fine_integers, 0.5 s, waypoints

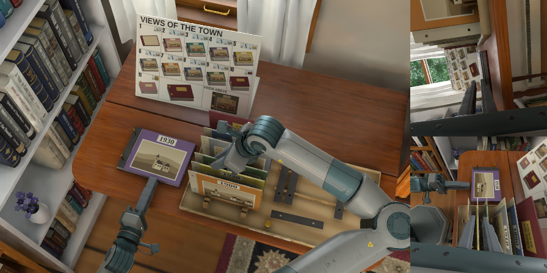R 489 -368 208, 31 35 -88, 70 -72 -3, 19. L 573 -174 34, 80 -60 -6, -4 4 -100, 12. Base. Camera -27 -204 1305, 48 -12 -87, -32 -94 -4
48874,-36830,20832,-26532,-10673,-6355,1895,57282,-17410,3418,-8564,17235,-16130,1229,0,0,0

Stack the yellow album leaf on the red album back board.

46185,-40221,20592,-25298,-12707,-6801,1895,57304,-17395,3405,-8558,17243,-16108,1229,5,11,1
